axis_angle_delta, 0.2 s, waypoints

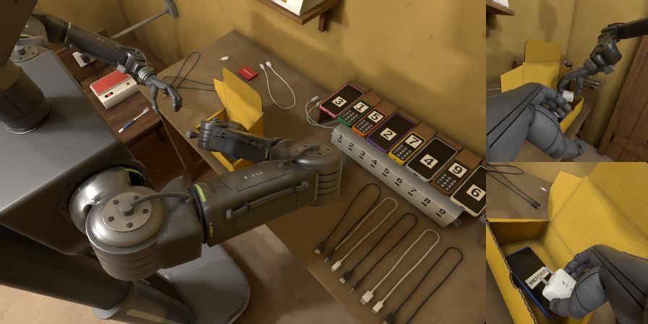R 397 63 936, 2 7 -100, 91 42 5, 35, tips 13 15 104, 18 63 105, 4 63 105, -11 63 102, -23 59 91. L 300 266 1000, -45 -69 -57, -76 63 -17, 46, tips 13 -10 104, 18 -68 105, 3 -69 105, -11 -69 102, -23 -71 92. Base. Camera 126 -419 1668, 29 46 -84, 77 -64 -9

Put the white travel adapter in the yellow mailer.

right position: 0.8 0.2 -3.5; rotation: -0.90 -0.42 -0.11 2.8; gripper: 2.0; thumb: 0.1 2.2 -0.6; index: 0.0 -1.3 -0.3; middle: 0.0 -0.7 -0.1; ring: 0.0 -0.3 -0.1; little: 0.0 0.1 0.0
left position: 0.0 0.0 0.0; thumb: 0.0 0.0 0.0; index: 0.0 0.0 0.0; middle: 0.0 0.0 0.0; ring: 0.0 -0.1 0.0
